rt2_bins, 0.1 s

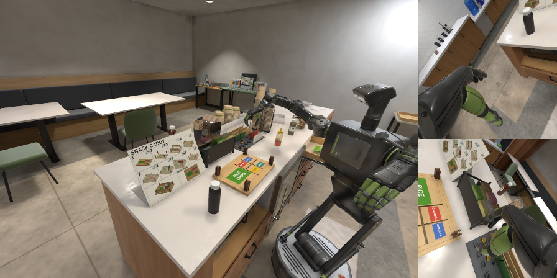R 365 -513 455, 2 -2 -100, 95 -31 3, 45, tips 15 13 124, 23 73 125, 6 73 126, -10 40 66, -21 39 60. L 418 288 503, 0 1 -100, -100 1 0, 96, tips 15 12 123, 21 -106 124, 4 -106 125, -13 -107 122, -28 -104 102. Base. Camera 1055 517 888, -30 -85 -43, -95 32 4

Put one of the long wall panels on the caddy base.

0 125 109 123 127 127 120 178 128 130 128 128 129 128 128 130 128 128 128 128 128 128 128 128 128 128 128 128 128 0 128 128 128 128 128 128 128 128 128 128 128 128 128 128 128 128 128 128
